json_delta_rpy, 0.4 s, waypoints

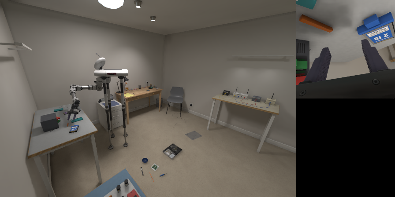R 453 643 77, 15 64 -75, -97 22 0, 55. Base. Camera -227 1995 784, -18 -92 -33, -98 19 2

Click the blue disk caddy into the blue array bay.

{"arm": {"position": {"x": -44.6, "y": 14.4, "z": -27.0}, "rotation": {"roll": 1.4, "pitch": -0.3, "yaw": 23.4}}, "base": {"forward": 0.0, "left": 0.1, "turn_left": 0.0}}
